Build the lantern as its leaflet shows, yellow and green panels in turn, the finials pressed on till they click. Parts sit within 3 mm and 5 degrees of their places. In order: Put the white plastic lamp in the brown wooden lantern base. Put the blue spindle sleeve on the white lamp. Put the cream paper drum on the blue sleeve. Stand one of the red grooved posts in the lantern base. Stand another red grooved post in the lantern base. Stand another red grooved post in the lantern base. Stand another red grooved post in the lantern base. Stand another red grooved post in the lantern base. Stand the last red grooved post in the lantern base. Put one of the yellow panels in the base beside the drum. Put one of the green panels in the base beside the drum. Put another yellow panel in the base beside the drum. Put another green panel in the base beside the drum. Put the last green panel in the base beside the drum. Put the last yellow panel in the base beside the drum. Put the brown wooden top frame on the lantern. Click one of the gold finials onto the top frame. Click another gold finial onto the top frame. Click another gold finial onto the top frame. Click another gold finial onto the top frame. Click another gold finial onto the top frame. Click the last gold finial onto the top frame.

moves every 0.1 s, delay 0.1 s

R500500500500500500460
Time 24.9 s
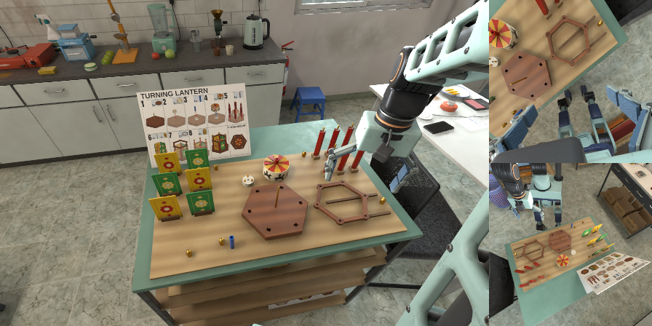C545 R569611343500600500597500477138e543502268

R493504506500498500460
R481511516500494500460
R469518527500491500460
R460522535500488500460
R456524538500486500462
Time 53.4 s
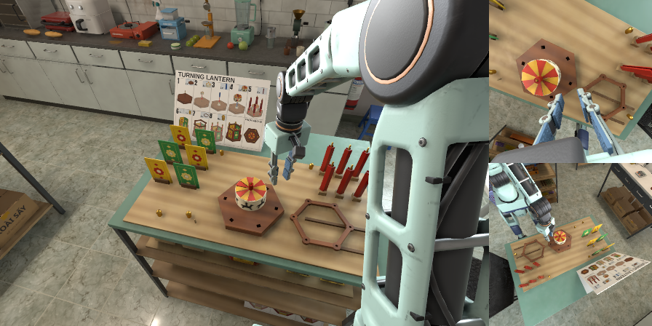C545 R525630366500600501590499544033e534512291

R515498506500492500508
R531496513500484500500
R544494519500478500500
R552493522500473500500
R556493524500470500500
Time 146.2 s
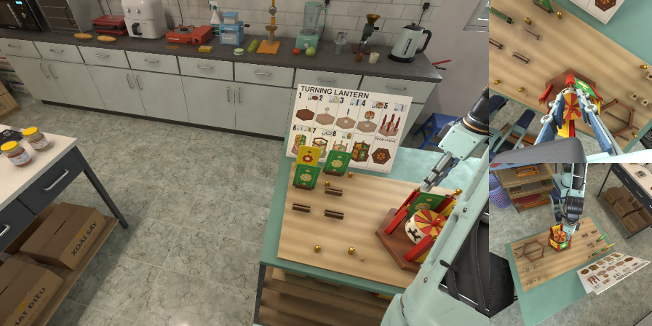C545 R620624359501600499582499558028e567520296

R443507529500482501500
R442509529500483501500
R442509529500483501500
R442508529500482501500e480505514
R443508529500482501500
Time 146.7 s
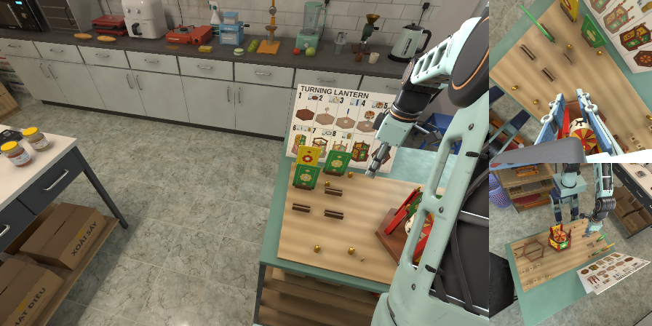C545 R588627374501600499558500582028e557520302

R442509529501482500500
R443509529501483500500
R444509528500483501500
R459515521500487501500
R475521513501492500500
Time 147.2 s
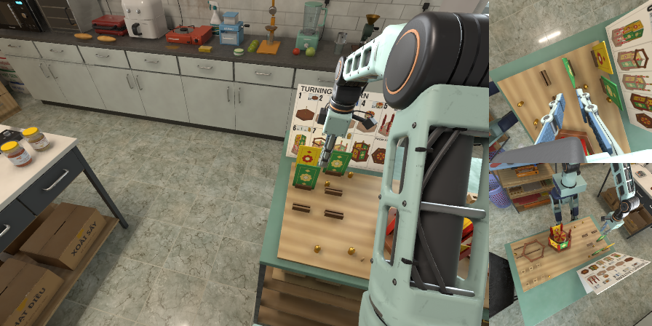C545 R557633389501600499528501596028e548527311

R490516505
R497507501501499501500
hold
hold
R500506500
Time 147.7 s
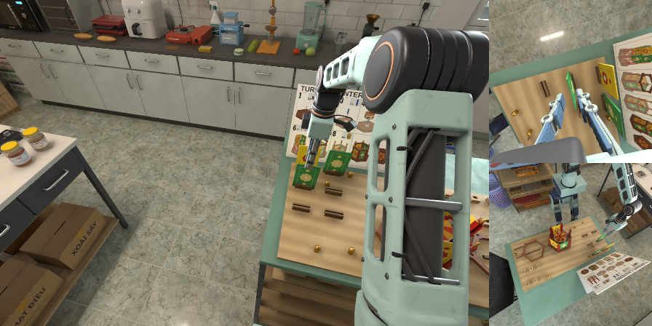C545 R553638391500600500523500597028e547529313

R500514500
R501519500
R501520500
R500519500
R500517500
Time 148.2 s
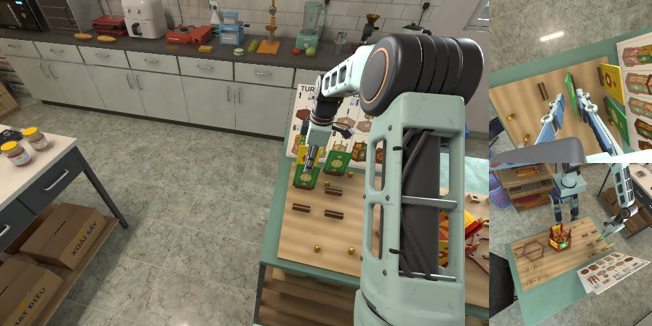C545 R553647391500600500523500597028e548533316

R500509500
hold
R500500500
R500500500500500500472
hold
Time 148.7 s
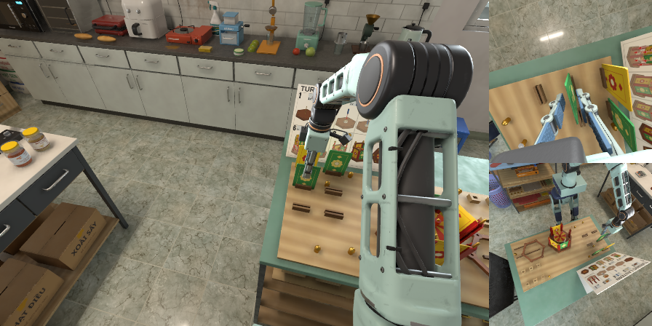C545 R553650391500600500523500597027e548534317

hold
hold
hold
hold
hold
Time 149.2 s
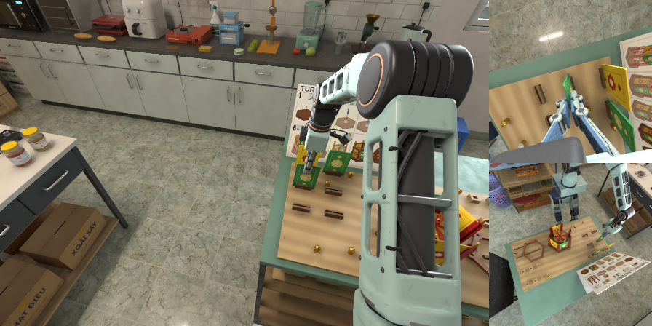C545 R553650392500600501523499597003e548533316

hold
R500491498
R500482498
R499477498
R501475497
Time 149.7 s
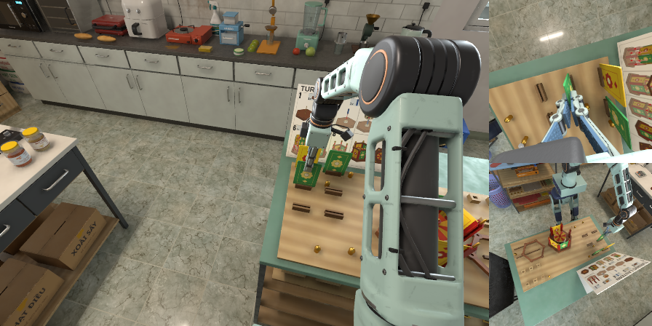C545 R553644391500600500523500597003e548531314

R509469490500504500500
R519465481500510500500
R529468471500515500500
R535473464499518500500
R538475460499519500500
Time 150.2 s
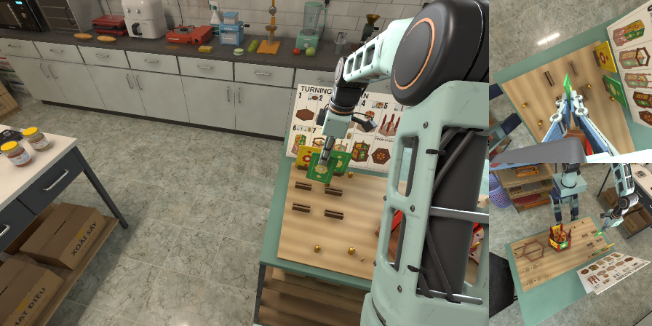C545 R565627380500600501543499590003e550519301

R540475459499520500500
R539475460499520500500
R539476461499520500500
R539476460499520500500
R540475460499520500500
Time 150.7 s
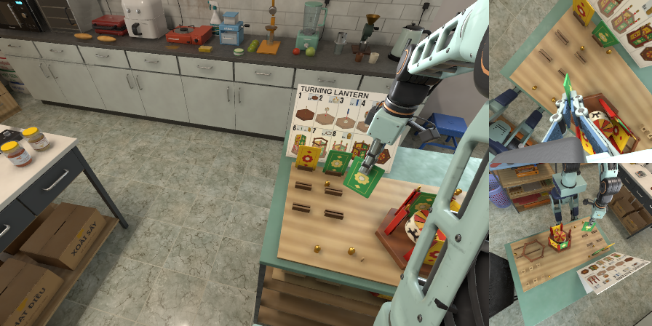C545 R587614358500600501573499568003e553509283

R540475460499520500500
R539477460499520500500
R539478460499520500500
R537481462499519500500
R527496472499514500500
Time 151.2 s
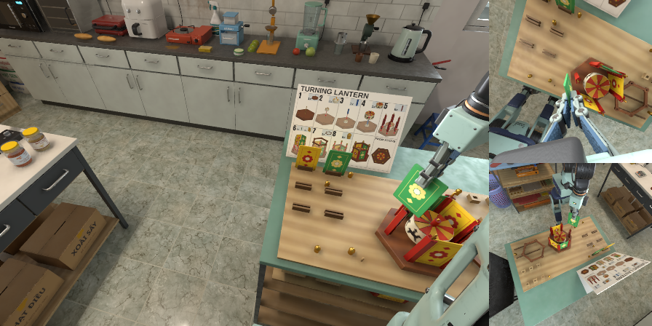C545 R608601336500600501593500536003e554504272

R516509484499509500500
R508510493
R502504498
hold
hold
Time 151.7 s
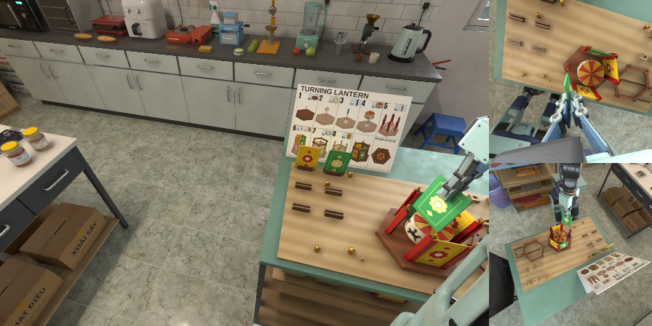C545 R613604332500600500596500528003e556505272

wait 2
R501501501
R502502502
R503504503
R502505503
R501505501
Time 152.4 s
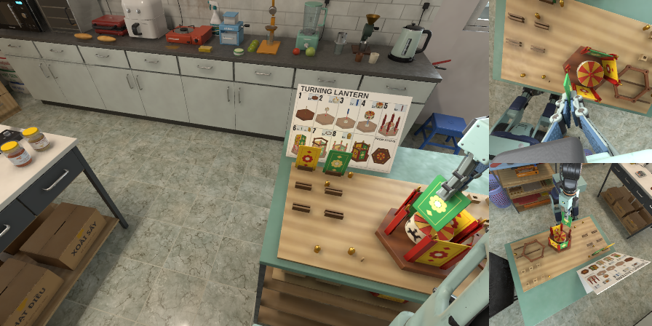C545 R614605333500600500596500528003e557505273

R500505500
R500506499
R500506500
R500505500
R500505500
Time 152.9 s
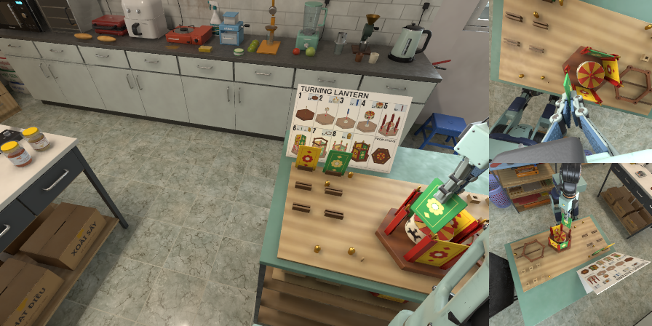C545 R614608333500600500596500528003e557506274

R500506500
R500506500
R500505500
R500505500
R500506500
